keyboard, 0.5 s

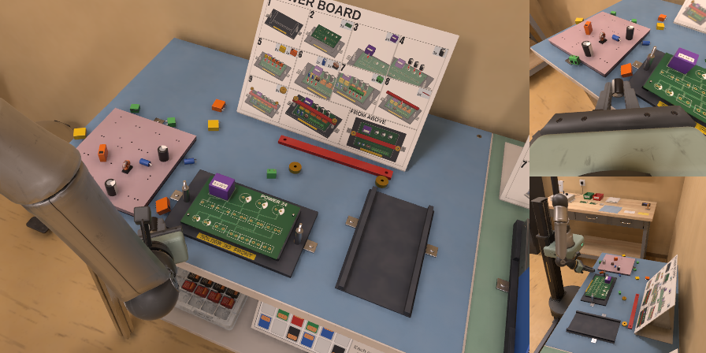R -167 735 495, -18 51 84, 96 -10 27, 21. Base. Camera 760, 4 76 65, 100 -6 0

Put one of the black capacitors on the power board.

> d44 r33 w15 q22 l35 x21
